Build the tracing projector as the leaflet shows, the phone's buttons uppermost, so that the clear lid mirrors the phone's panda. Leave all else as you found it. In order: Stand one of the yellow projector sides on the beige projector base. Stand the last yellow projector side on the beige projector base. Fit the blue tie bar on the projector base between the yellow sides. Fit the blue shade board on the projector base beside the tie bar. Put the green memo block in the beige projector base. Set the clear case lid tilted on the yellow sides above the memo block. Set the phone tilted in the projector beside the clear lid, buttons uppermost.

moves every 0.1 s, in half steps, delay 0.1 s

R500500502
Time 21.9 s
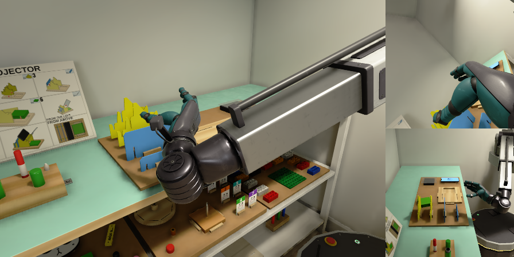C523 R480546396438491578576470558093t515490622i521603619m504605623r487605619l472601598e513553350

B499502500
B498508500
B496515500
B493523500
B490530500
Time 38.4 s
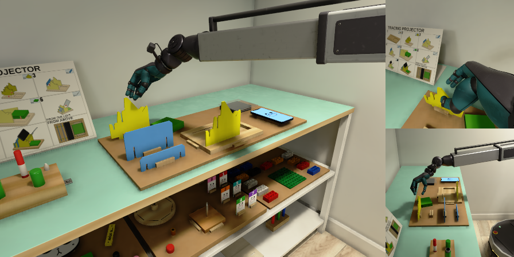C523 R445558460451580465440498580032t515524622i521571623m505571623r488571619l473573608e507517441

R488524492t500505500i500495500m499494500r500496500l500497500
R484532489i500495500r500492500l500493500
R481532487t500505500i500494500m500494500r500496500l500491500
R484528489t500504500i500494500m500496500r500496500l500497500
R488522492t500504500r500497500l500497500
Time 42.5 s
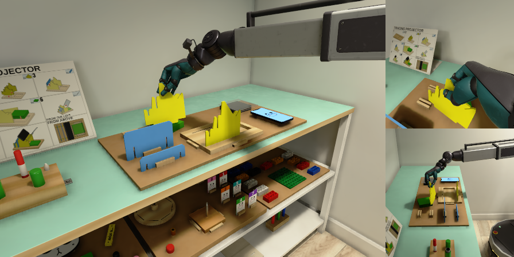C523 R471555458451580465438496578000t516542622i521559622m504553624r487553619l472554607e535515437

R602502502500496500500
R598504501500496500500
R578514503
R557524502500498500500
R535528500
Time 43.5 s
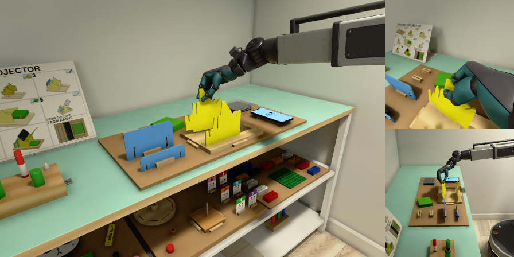C523 R505561458451580465435494576000t516542622i521559622m504553624r487553619l472554607e563520436

hold
hold
R498502500505494503500
R498502500509488506500
R498502500514484508500
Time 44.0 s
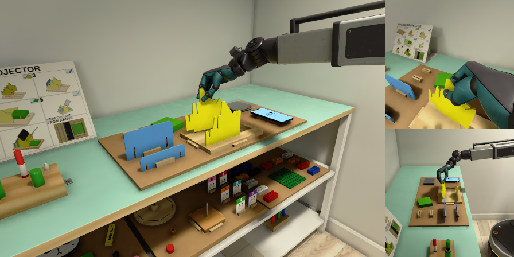C523 R505561458451580465434493575000t516542622i521559622m503553623r487553619l472554607e563521437

R500502498514484508500
R500502498512486508500
R498502500507490507500
R498502500
hold
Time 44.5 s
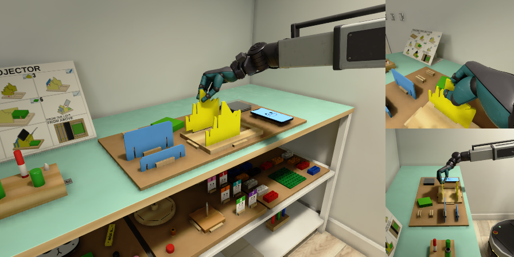C523 R505561458450580467426481565000t516542622i521559622m503553623r487553619l472554607e565524438

R500500500500500500500
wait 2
R498502500
R498506502
R498508502
R500510500
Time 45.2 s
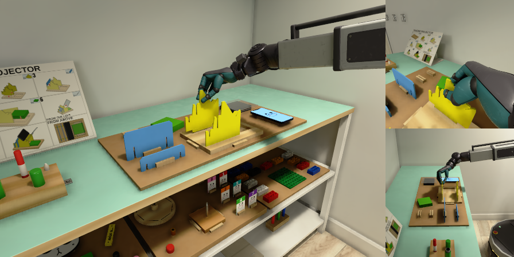C523 R505562458450580467426480564000t516542622i521559622m503553623r487553619l472554607e565524439

R500512500
R500512500
R500512502
R498510500
R498506500
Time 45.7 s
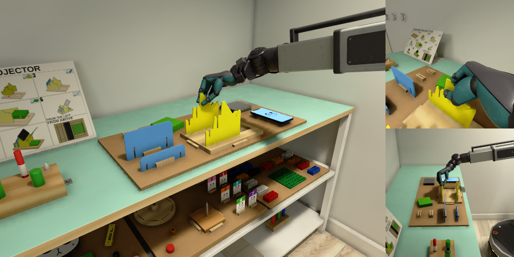C523 R505564458450580467426480564000t516542622i521559622m503553623r487553619l472554607e565527439

hold
hold
Rt499505498i500498499m501496498
Rt499500500i500501500m500499500
Rt500499500m500501500r500501500l500501500
hold
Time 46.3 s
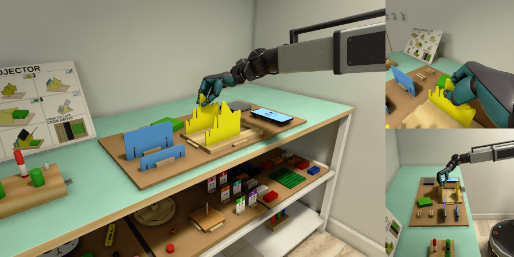C523 R505565458450580467426480564000t516541622i521559622m504553624r487553619l472554607e565527439

Rt500499499i500501500m500501499r500502500l500502500
Rt500499500m500501500r500502500l500502500
Rt500495500i500505501m500505500r500506500l500505501
Rt499491500i500508501m500511500r500509500l500510501
Rt499489500i500510501m500512499r500512501l500513501
Rt499489500i500510500m500512499r500511501l500511500
Rt500492500i500506500r500508501l501507500
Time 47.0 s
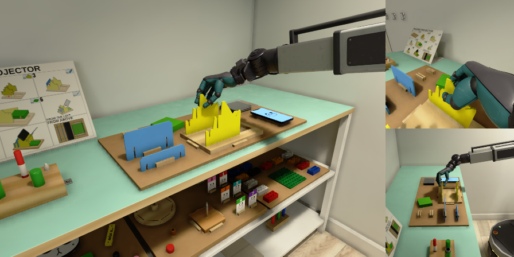C523 R505565458450580467426480564019t515532622i521568623m503564623r487563619l473564608e565527439

Ri500502500r500505500l500506500
Ri500499500
Ri500498500
Ri500498500
R500498500
R502486502
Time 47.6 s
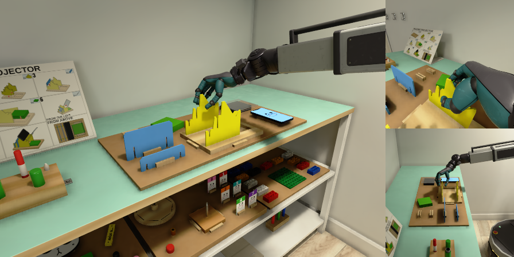C523 R505565458450580467426480564032t515524622i521572623m503571623r487572619l473574608e565527439

R505468505
R507448505
R507432505
R496438487508504499500
R476460456519510495500
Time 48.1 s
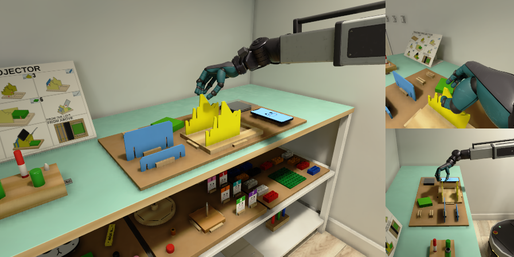C523 R506555458450580467426480564032t515524622i521571623m503571623r487572619l473574608e566519439

R461482428527514491500
R453498417531516491500
R451508415531518491500
R449512416530518489500
R449514418530516487500
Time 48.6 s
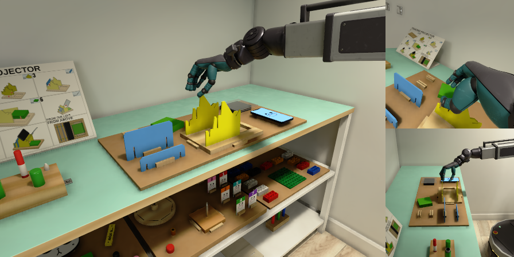C523 R498551444453588489432471567032t515524622i521571623m503571623r487572619l473574608e557513412

R449516418528516485500
R452520423523514480500
R454526433518514475500
R461532450513514469500
R469536461508514466500
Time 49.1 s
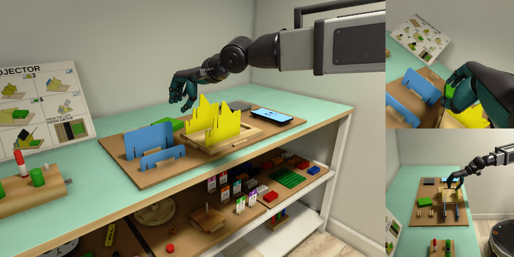C523 R485556423470593519436465569032t515524622i521571623m503571623r487572619l473574608e542515384

R474536468504512465500
R475536474500510464500
R478538478498510464500
R478538478498510464500
R478540478498510464500
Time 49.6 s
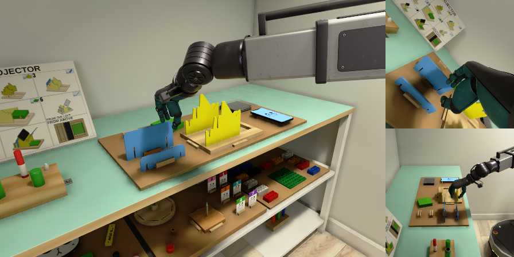C523 R480566414502597524436483575032t515524622i521571623m503571623r487572619l473574608e522517374

R478540479498510464500
R483540483497508470500
R490536492497504482500
R497526496499502494500
R500514500
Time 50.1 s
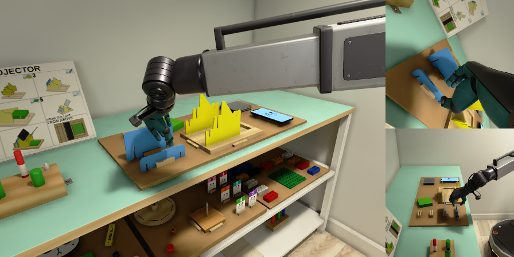C523 R476575409529593522439500580032t515524622i521571623m503571623r487572619l473574608e504523371

R500504502500500500500
hold
hold
hold
R500518502t500501500i500497500m501499500r500498500
R500536502t500505500i500494500m501496500r500495500l500497500
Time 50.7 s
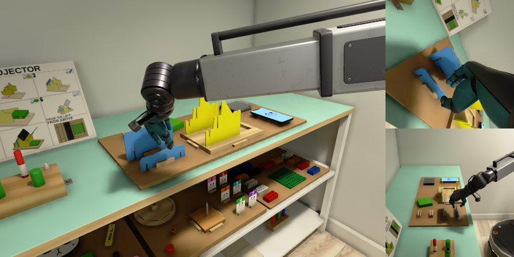C523 R476578409531593522440501580032t515524622i521571623m503571623r487572619l473574608e503525371

R498542502i500493500m500492500l500493500
R500536502t500504500i500493499m500496500r500495500l500491500
R500522502t500504500m500496500r500495500l500496500
Rt500504500m500497500r500495500l500496500
Rt500504500r500497500l500498500
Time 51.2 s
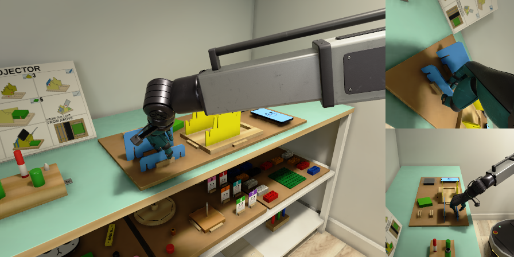C523 R476586409531593522440501580019t515529622i521562622m504565623r487565619l473566608e503532371

Rt500502499i500501500m500501500
Rt500506498i500498500m500499500
Rt500502500i500500501m500497500r500498500l500498500
Rt499502501i500499500m500496500r500495500l500495500
Rt500501501i500498499m500496500r500495500l500494500
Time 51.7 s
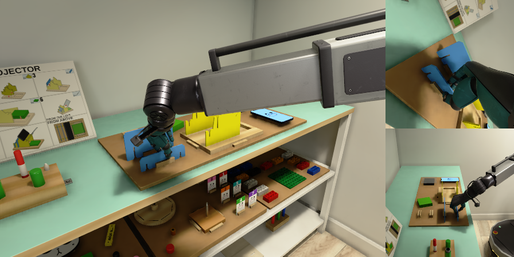C523 R476587409531593522440501580011t515535621i521561622m504562623r487562619l473563608e503532371

Rt500503500i500496499m500496500r500495500l500494499
Rt500504500i500499500m500496500r500495500l500494499
Rt500504500i500501500m500496500r500495500
Rt500504500i500501500m500496500r500496500l500499500
Rt500499500m500495500r500499500
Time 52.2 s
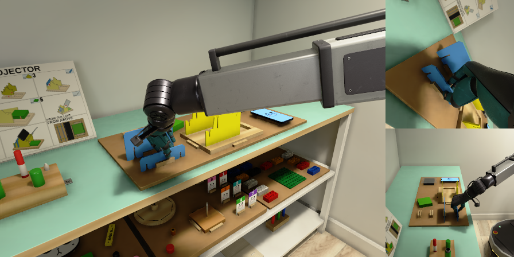C523 R476587409531593522440501580004t515538622i521559622m504556623r487555620l472555607e503532371

Ri500501500m500499500l500499500
Rm500501500l500499500
R500500502
Ri500501501
hold
Rt500504499i500503501m500498499r500501500l500503500
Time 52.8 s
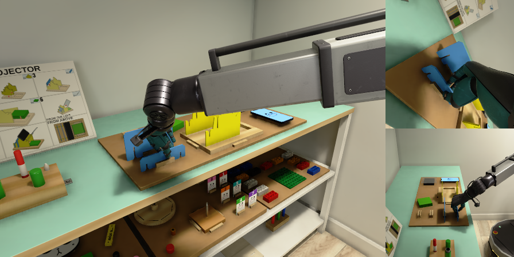C523 R476586409531593522440501580006t515537622i521561622m504555623r487553620l472554607e503532371

Rt501509497i499500500m500496499
Rt501514495i499497499m500495498r500499499l500502500
hold
Rt501511496i500497499m501494498r501497499l500499500
hold
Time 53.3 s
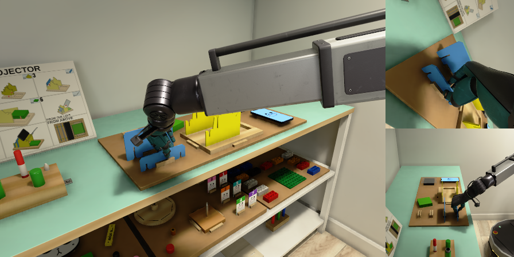C523 R476586409531593522440501580001t515541621i520559622m503555623r487554620l472556607e503532371

Rm501493497
hold
hold
Rm500494497
R500488502
R500466502
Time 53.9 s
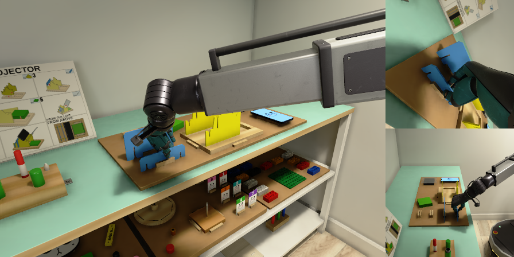C523 R476586409531593522440501580001t515540621i520558621m504554623r488554620l472555607e503532371

R503454508500492500500
R511454514500478498500
R518464521500468498500t500508497i500497499
R521472525500464498500
R519480527500462498500
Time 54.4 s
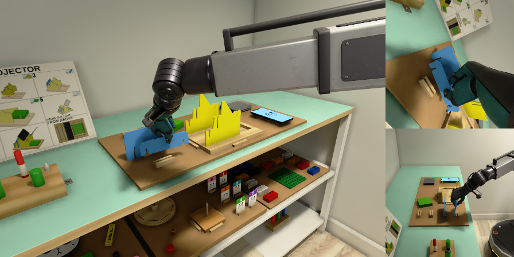C523 R478576412527592526427502568000t516542621i520560622m504554623r488552619l472555607e509523373

R519482527498460498500
R521482527498460498500
R521480527500460498500
R521480525500462498500
R521482525498462498500t499507497i500496499
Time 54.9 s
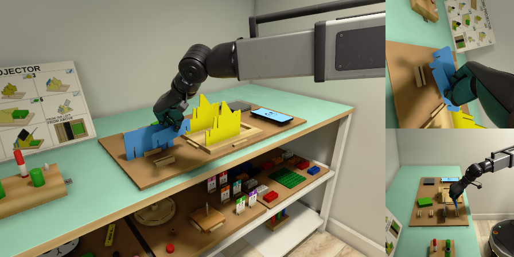C523 R483571418518592534407504538000t516542621i520560622m504554623r488552619l472555607e522518383

R521484527498460498500
R519484529499460496500
R519484529500462498500
R521488527500460498500
R521492527500460498500
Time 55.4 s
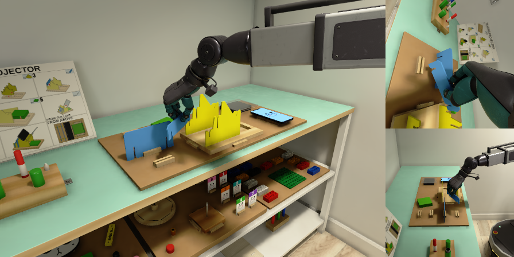C523 R488566425507592537400506503000t516542621i520560622m504553623r488552619l472555607e531514394

R521496527500460498500
R521500527500460498500
R521502527500460500500
R521502527498462500500t498507497
R521504527498462498500
